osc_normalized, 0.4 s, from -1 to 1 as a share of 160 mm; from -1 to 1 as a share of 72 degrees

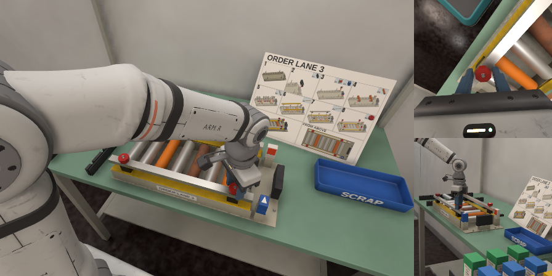R 398 -191 108, 0 0 -100, 69 72 0, 39. Base. Camera 68 -235 616, 66 25 -71, 36 -93 1

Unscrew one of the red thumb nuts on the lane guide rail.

[0.000, -0.003, 0.002, 0.000, 0.000, -0.621, 0.30, 0.000, 0.000, 0.000]
